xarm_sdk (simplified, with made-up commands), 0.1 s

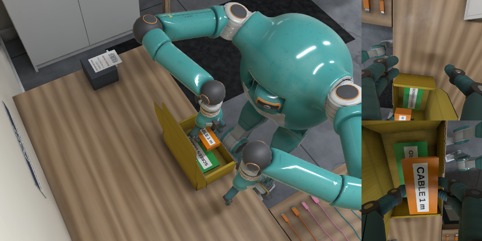R 397 -31 122, 0 -1 -100, -97 23 0, 47, tips 0 -32 145, 12 32 147, -12 32 146. L 478 195 162, 1 0 -100, 99 -12 1, 78, tips 0 48 146, 12 -47 146, -12 -47 147. Base. Camera 905 369 1199, -38 -39 -84, -74 67 2
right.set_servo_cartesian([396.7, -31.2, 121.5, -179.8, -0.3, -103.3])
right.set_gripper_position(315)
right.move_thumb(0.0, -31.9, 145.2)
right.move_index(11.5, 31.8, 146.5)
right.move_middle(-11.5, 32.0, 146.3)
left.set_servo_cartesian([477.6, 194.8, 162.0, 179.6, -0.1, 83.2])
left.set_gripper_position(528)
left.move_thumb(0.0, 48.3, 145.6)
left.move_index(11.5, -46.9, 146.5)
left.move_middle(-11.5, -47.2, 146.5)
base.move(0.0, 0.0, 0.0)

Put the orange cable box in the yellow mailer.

right.set_servo_cartesian([398.1, -30.8, 117.1, -179.8, -0.2, -103.2])
right.set_gripper_position(215)
right.move_thumb(0.0, -20.7, 142.5)
right.move_index(11.5, 22.3, 144.7)
right.move_middle(-11.5, 23.4, 144.6)
left.set_servo_cartesian([477.5, 195.1, 162.1, 179.6, -0.1, 83.2])
left.set_gripper_position(531)
left.move_thumb(0.0, 48.5, 145.6)
left.move_index(11.5, -46.5, 146.5)
left.move_middle(-11.5, -47.6, 146.5)
